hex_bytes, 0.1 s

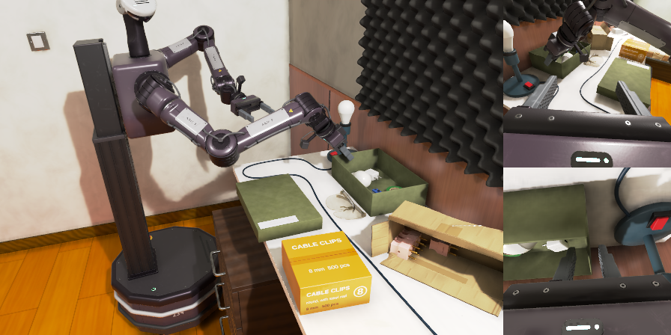R 298 562 1182, 60 79 14, -23 0 97, 34. L 8 443 1312, 61 21 -76, -78 0 -63, 90. Camera 1388, -3 45 89, 100 7 0

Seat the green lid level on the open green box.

82680185B800800800B118008008008008008002E9
